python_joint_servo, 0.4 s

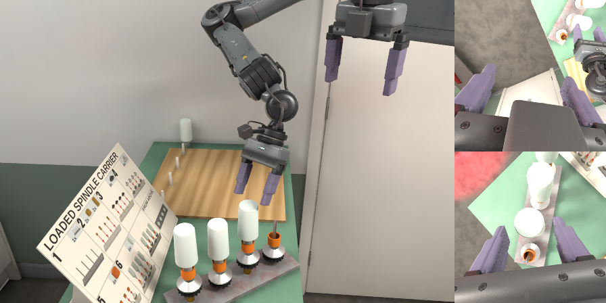R joints 48 52 -83 117 -46 -55 -57, 442 -189 243, 50 4 -86, 7 -100 0, 63. L joints 148 -1 -132 113 -30 39 -157, 392 -3 538, 0 0 -100, 0 -100 0, 94. Torso joints 740. Base. Camera 993 263 738, -63 -61 -47, -69 73 -1
right.servo_j([0.844, 0.903, -1.441, 2.037, -0.804, -0.964, -0.994])
right.gripper.move(0.063)
left.servo_j([2.579, -0.017, -2.308, 1.977, -0.519, 0.683, -2.732])
left.gripper.move(0.094)
torso.move(0.740)
base.move(0.000, 0.000, 0.000)

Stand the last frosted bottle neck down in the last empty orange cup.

right.servo_j([0.835, 0.964, -1.370, 2.147, -1.040, -1.018, -0.707])
